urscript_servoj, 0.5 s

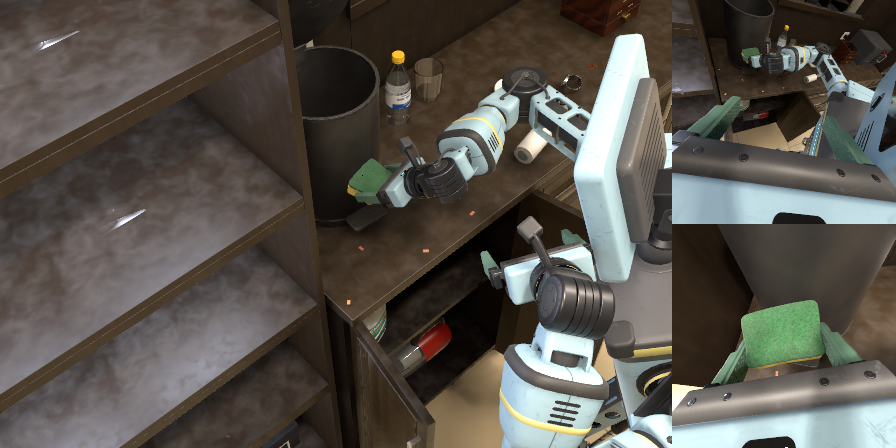R joints 103 61 -87 123 29 -93 -89, 549 -360 558, 73 -44 -53, -51 -86 1, 84. L joints 119 36 -30 116 -62 85 29, 294 85 901, 15 -84 -53, -96 -26 14, 110. Torso joints 468. Camera 458 813 1812, 10 -64 -76, -99 -8 -6
servoj([1.7910, 1.0584, -1.5130, 2.1484, 0.5002, -1.6198, -1.5503]) # right
rq_move(60) # right
servoj([2.0753, 0.6361, -0.5177, 2.0176, -1.0867, 1.4885, 0.5014]) # left
rq_move(0) # left
set_torso([0.468])

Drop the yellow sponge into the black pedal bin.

servoj([2.1160, 1.0825, -1.3619, 1.9188, 0.4945, -1.4434, -1.9526]) # right
rq_move(63) # right
servoj([2.0636, 0.6391, -0.5188, 2.0211, -1.0888, 1.4864, 0.4979]) # left
set_torso([0.470])
